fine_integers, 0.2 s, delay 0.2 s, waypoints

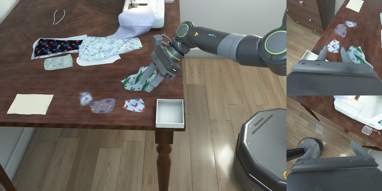R 619 0 995, 1 43 -90, 98 -16 -7, 110. L 354 656 839, 27 64 -72, 92 -38 0, 45. Camera -195 1112 1464, 56 -45 -69, -66 -75 -4
61885,6,99515,-21293,-17804,-4186,11000,35370,65565,83875,-21524,-14343,-8618,4461

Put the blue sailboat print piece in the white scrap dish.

61890,50,99465,-21288,-17805,-4203,11000,36314,68221,80914,-21521,-14346,-8676,4461
